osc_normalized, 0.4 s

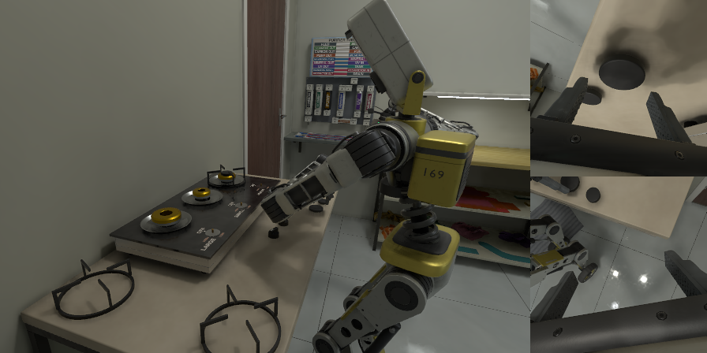R 275 -413 235, 28 38 -88, 81 -59 0, 110. L 354 -109 44, 30 -36 -88, 78 63 0, 75. Base. Camera -187 874 517, 61 -73 -32, -77 -64 2

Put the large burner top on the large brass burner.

[0.000, 0.000, 0.000, 0.000, 0.000, 0.000, -1.00, 0.003, -0.001, -0.104, 0.000, 0.000, 0.000, -0.36, 0.000, 0.000, 0.000]
